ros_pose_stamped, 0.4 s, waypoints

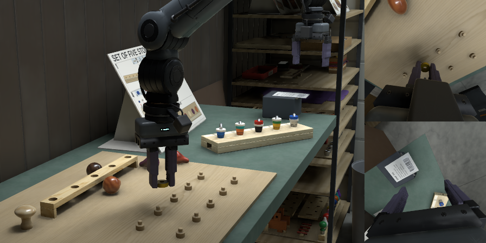R 360 -330 202, 0 0 -100, -96 27 0, 94. L 441 556 71, 1 0 -100, -74 -68 -1, 24. Base. Camera -46 1482 439, 42 -88 -23, -90 -43 -1
right_pose: {position: {x: 0.3596, y: -0.3299, z: 0.2016}, orientation: {x: 0.606, y: -0.795, z: 0.000, w: 0.000}}
right_gripper: {position: 0.0940}
left_pose: {position: {x: 0.4412, y: 0.5559, z: 0.0713}, orientation: {x: -0.915, y: 0.403, z: -0.002, w: 0.003}}
left_gripper: {position: 0.0238}
base: {forward: 0.0000, left: 0.0000, turn_left: 0.000}

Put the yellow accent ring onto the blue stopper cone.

right_pose: {position: {x: 0.3594, y: -0.3301, z: 0.2015}, orientation: {x: 0.606, y: -0.795, z: 0.000, w: 0.001}}
left_pose: {position: {x: 0.4607, y: 0.4107, z: 0.0919}, orientation: {x: -0.915, y: 0.403, z: -0.001, w: 0.002}}
left_gripper: {position: 0.0000}
